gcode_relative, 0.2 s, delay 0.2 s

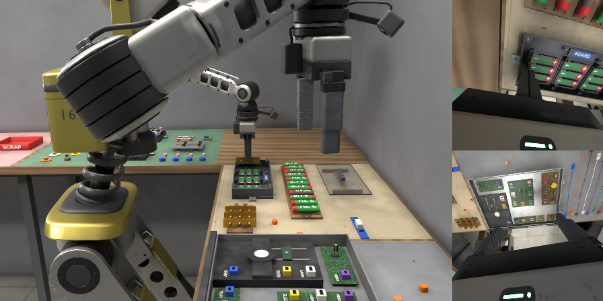R 329 -399 315, 0 0 -100, 0 -100 0, 110. L 329 382 49, 0 1 -100, -14 -99 0, 1. Base. Camera 177 -937 449, 6 96 -27, 100 -7 -3

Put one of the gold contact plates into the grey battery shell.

T2 G91 G1 X1.6 Y-1.9 Z-0.2 A0.0 B0.0 C0.0 S0.0
